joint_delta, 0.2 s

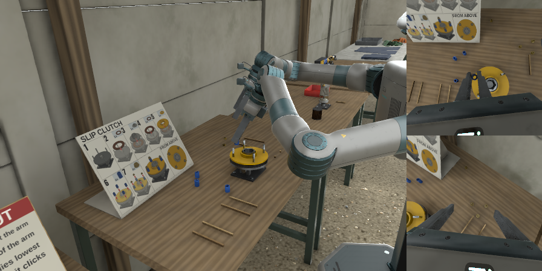R joints 86 47 -69 113 -112 95 61, 674 -257 171, 48 -1 -88, -1 -100 0, 122. L joints 83 24 -65 107 -115 100 59, 668 49 171, 44 -13 -89, -27 -96 0, 18. Torso joints 634. Base. Camera 646 1095 628, 13 -91 -39, -99 -11 -5

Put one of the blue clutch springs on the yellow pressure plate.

R500500500499500500500500 L502496485510504490519482 B500500500
